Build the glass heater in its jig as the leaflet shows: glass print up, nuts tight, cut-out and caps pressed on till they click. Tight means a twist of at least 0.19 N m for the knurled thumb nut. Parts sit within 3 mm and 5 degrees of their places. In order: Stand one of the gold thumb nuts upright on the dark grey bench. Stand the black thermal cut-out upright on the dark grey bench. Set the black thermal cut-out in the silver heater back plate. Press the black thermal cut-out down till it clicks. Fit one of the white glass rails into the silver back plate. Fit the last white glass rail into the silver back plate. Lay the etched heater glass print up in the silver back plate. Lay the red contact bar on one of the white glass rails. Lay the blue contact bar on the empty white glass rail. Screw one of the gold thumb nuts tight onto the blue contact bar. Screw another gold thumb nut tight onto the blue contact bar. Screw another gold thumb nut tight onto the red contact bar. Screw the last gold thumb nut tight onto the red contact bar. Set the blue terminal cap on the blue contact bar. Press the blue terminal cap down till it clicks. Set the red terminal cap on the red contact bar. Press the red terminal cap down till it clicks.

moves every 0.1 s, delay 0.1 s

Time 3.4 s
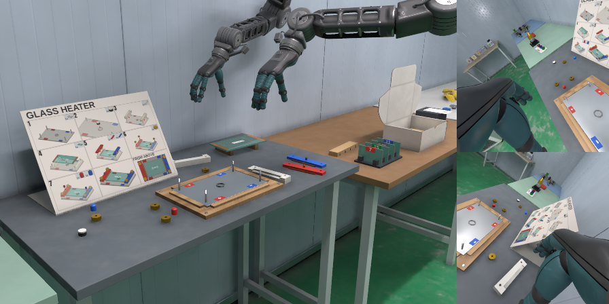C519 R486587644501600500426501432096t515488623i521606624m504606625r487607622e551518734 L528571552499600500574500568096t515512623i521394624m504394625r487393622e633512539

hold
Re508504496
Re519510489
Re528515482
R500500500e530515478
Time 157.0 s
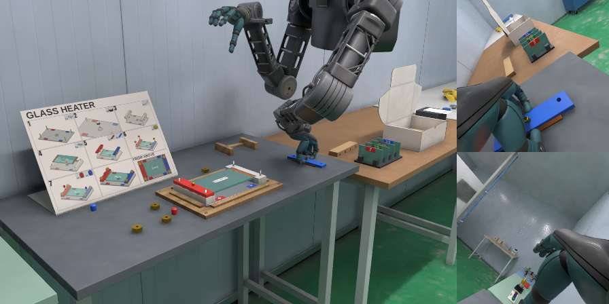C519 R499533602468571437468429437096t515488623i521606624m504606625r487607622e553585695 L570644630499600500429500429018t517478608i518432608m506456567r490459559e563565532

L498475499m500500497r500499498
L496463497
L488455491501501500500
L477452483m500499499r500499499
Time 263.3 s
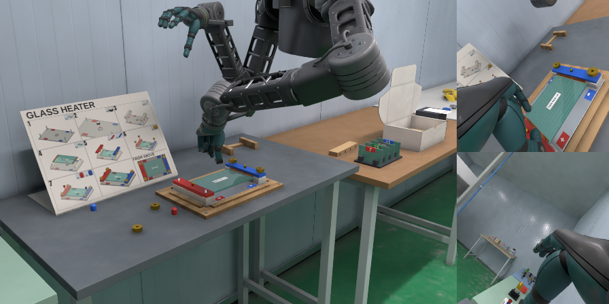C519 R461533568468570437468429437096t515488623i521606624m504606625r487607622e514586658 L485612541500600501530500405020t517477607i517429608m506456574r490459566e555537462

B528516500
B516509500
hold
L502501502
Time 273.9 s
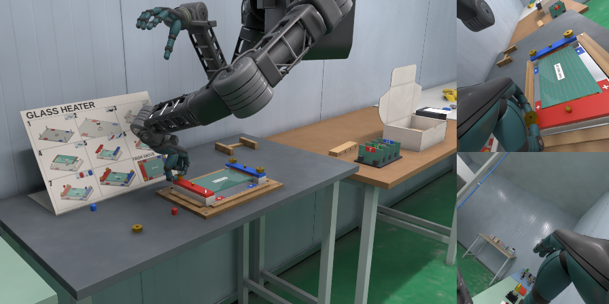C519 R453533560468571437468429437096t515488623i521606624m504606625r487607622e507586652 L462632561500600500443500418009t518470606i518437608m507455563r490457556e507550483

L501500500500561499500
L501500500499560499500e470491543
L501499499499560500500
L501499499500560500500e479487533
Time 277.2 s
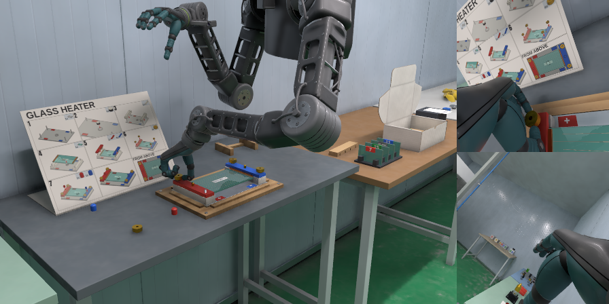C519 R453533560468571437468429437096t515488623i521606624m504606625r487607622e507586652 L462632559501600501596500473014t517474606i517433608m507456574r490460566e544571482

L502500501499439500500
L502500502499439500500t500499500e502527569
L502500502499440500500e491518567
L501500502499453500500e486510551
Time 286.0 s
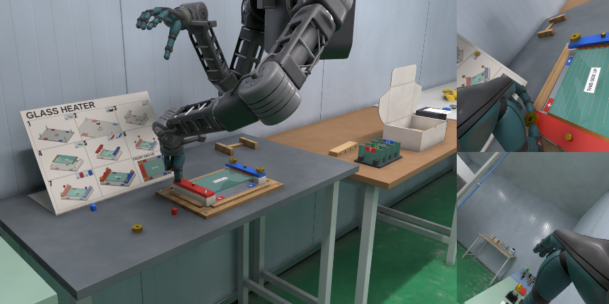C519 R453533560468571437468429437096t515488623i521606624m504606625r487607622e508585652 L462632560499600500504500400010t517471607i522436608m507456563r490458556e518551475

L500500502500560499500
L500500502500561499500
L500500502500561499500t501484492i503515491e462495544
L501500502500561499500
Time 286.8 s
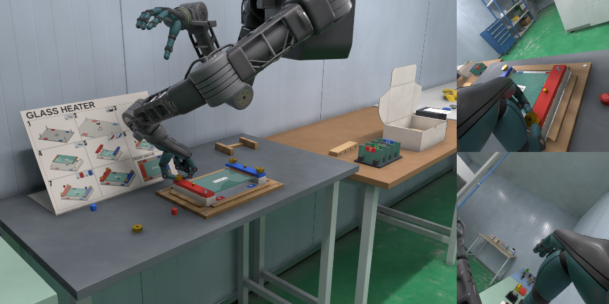C519 R453533560468571437468429437096t515488623i521606624m504606625r487607622e508585652 L463632560499600502400499503010t520471606i517436608m507455562r490457556e492548504

L501499500499540499500
hold
hold
hold
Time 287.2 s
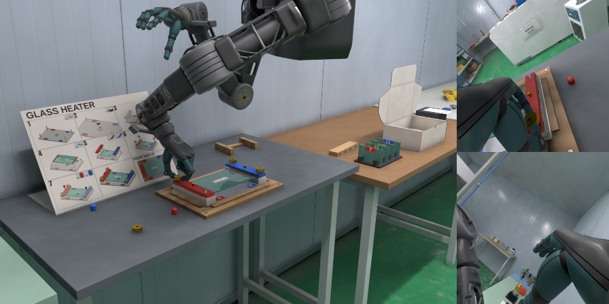C519 R453533560468571437468429437096t515488623i521606624m504606625r487607622e508585652 L463632560500600501417500556010t520471606i517436608m507455562r490457556e487543511

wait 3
L501498500t499484492i503516491
hold
L501498500500501500500
hold
L501499500500500500500t499487494i503512493
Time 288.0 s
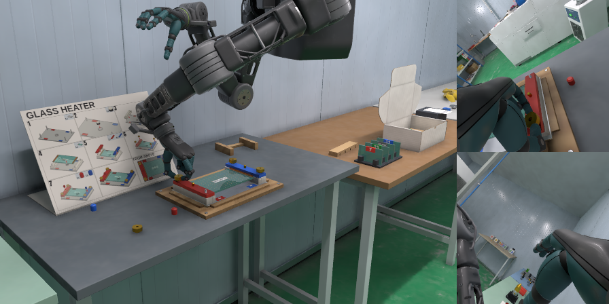C519 R453533560468571437468429437096t515488623i521606624m504606625r487607622e508585652 L463632560500600500417500556010t520471607i517436609m507455562r490457556e487543511

L500499500500494500500t499495498i501505498
L500499501500487500500t500501500i500499500
L500499501500470500500t500503501i499497500e505504489
L500499501500453500500t500503501
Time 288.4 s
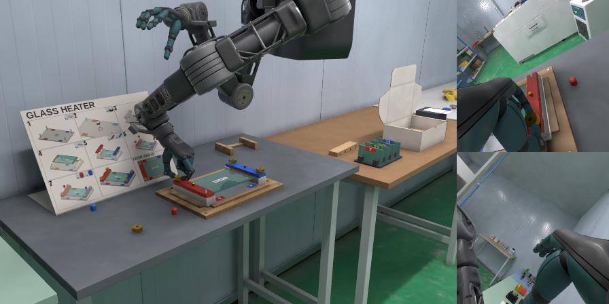C519 R453533560468570437468429437096t515488623i521606624m504606625r487607622e508585652 L463631560500600501413500549011t519471607i518436609m507455562r490457556e487544510

L499500500499443500500t500502500
L499500499499441500500t500500499i500499500m500501503r500501502e522510465
L499500500500440500500t499499499i500499499m500501507r500502506
L498500499500440501500i500500499m500501508r500502508e530505457
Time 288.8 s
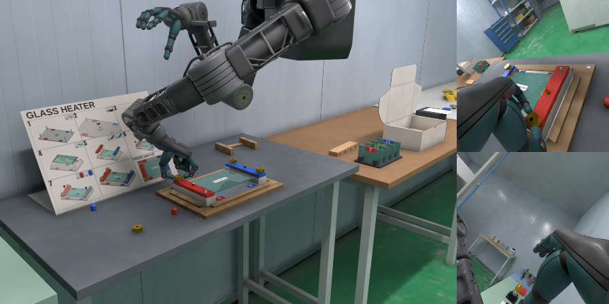C519 R453533560468570437468429437096t515488623i521606624m504606625r487607622e507586652 L463631561500600500402500479015t519474607i517433609m507455563r490457556e493548500

L499501499500440501500t499500500m500500506
L499500499500441501500t499500500
L499501499501443500500m500500502r500500502e537500462
L499500498501446501500
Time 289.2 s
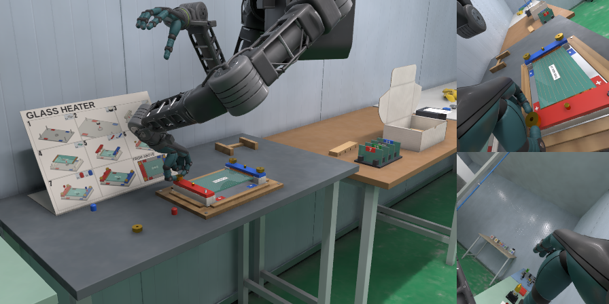C519 R453533560468570437468429437096t515488623i521606624m504606625r487607622e507585652 L462631560500600499451499413014t518474607i517433608m507456571r490459564e506550483

L500500499500450501500e532499474
L502500500501453501500m500500501e539513484
L502501501501455501500r500500501e547528494
L501501499500456500500m500500501e546532502
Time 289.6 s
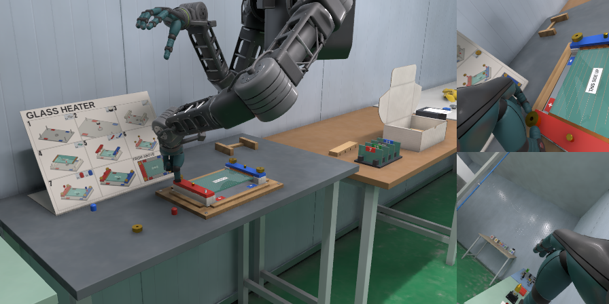C519 R453533560468570437468429437096t515488623i521606624m504606625r487607622e507585652 L462631560500600499521499402014t518473607i517433608m507456573r490459565e520551473

L500500499499457500500
L499500499499456501500
L501501500499451501500
L502501500499446501500
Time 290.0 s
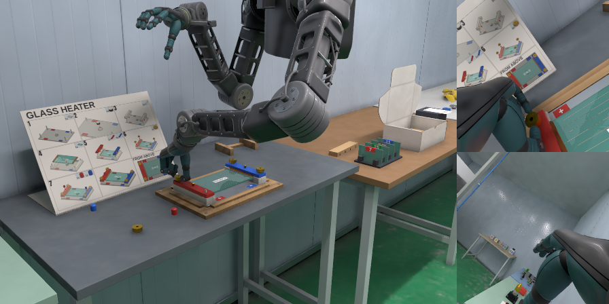C519 R453533560468571437468429437096t515488623i521606624m504606625r487607622e507585652 L462631559500600500574499432014t518473607i517433608m507456573r490459566e537563475

L501500501499442501500
L500500500499440501500
L501500500499440501500m500500501
L502500500499440500500e505527568
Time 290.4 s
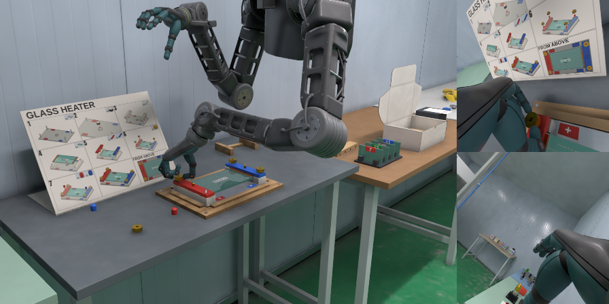C519 R453533560468571437468429437096t515488623i521606624m504606625r487607622e507586652 L463631559500600500600500505014t517474607i517433608m507456574r490459566e550579493

L502500501499439500500e493520567
L501500502498443500500e485513562
L501500503498463500500
L501499502t500499499
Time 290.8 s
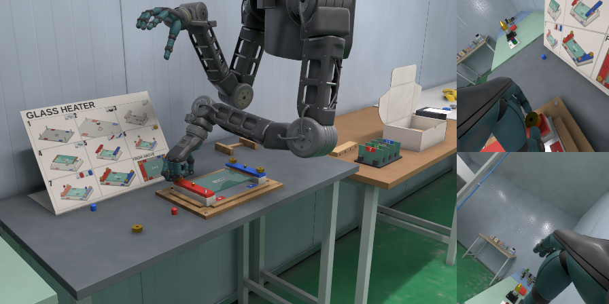C519 R453533560468571437468429437096t515488623i521606624m504606625r487607622e507586652 L463631559500600501564500577014t517474607i517433608m507456574r490459566e550587518

hold
L501500500500500499500
hold
L500500500500501500500t500495500i500505500
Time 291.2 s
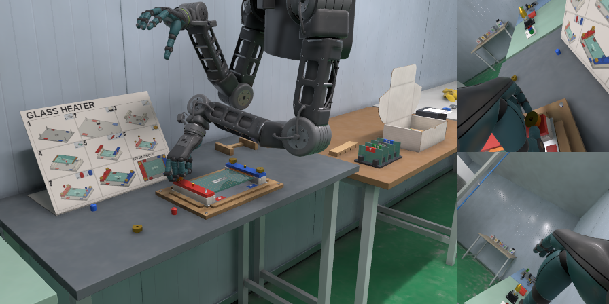C519 R453533560468570437468429437096t515488623i521606624m504606625r487607622e507586652 L463631559500600500553500585013t517473606i517433608m507456574r490459566e548588523

L500500500500506500500
L500500500500514500500t500500501i500503500
L499500499500532499500t501492497i502508496m500500498r500500499
L498501499500549499500t502484492i504516490m500500497r500500497e504487442
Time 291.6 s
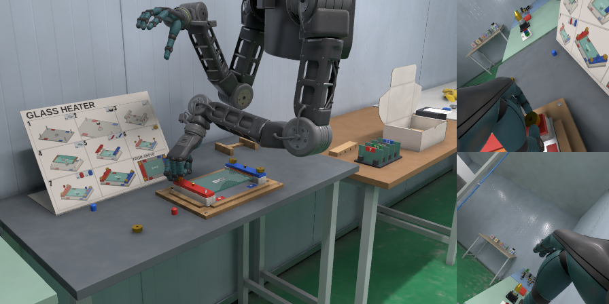C519 R453533560468571437468429437096t515488623i521606624m504606625r487607622e507586652 L463631559500600500560500580010t517471607i517435609m507456574r490459566e549587520

L499500499500558500500t502482491i504516490m500500497
L498500500501560500500t502481490i502518489m500500497r500500497e495472432
L497500502501560500500t502479489i500519488m500500497r500500497
L498500502501559499500m500500497
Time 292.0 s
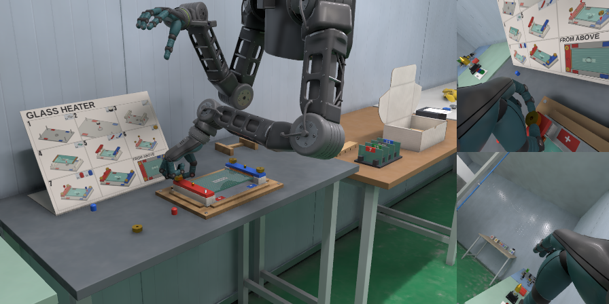C519 R453533560468570437468429437096t515488623i521606624m504606625r487607622e507586652 L463631559500600499599500517009t518470606i524436608m507456571r490459563e549580495

L499500501501556500500i500519488m500500497r500500497e472460454
L498500500501553500500t502481490i504518489m500500497
L498500500501549500500m500500497r500499497
L499500501501545499500t501483491i503517490m500500497
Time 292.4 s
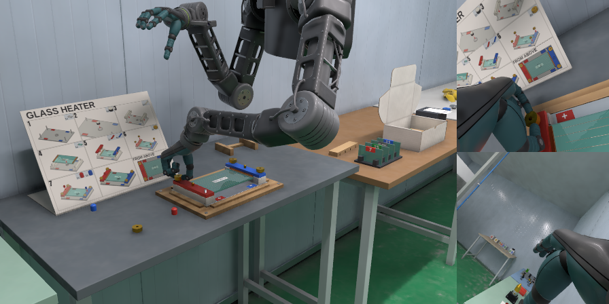C519 R453533560468570437468429437096t515488623i521606624m504606625r487607622e508585652 L462631560499600499575500434009t519470606i518436608m507456566r490459559e535561474

L499500501501542499500r500499498
L500500502501542499500i501516490m500499498r500499498
L502500502500542500500i494515491
L502500502500544500500t504486492i493513492r500499499
